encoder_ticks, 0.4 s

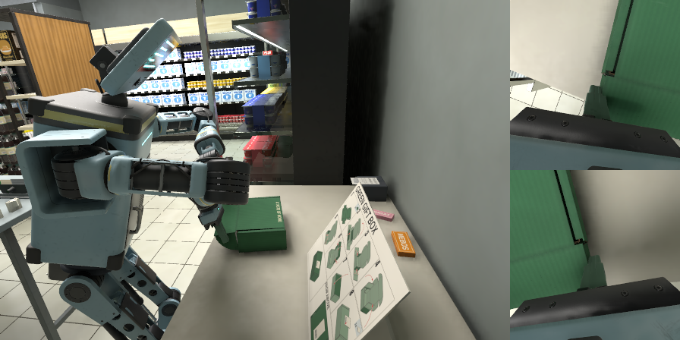R joints 105 20 -116 128 -123 86 -54, 342 -95 66, 30 -15 -94, -22 -97 8, 0. L joints 106 42 -116 129 -130 73 -93, 395 171 66, 32 2 -95, -17 -98 -8, 0. Torso joints 466. Base. Camera 338 -904 604, 14 93 -35, 98 -18 -7
3241,2279,732,3507,644,3031,1439,0,3252,2521,729,3515,571,2879,989,0,466,0,0,2048

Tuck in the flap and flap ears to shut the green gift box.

3233,2295,717,3540,554,3016,1473,0,3233,2563,732,3537,513,2816,989,0,466,0,0,2048
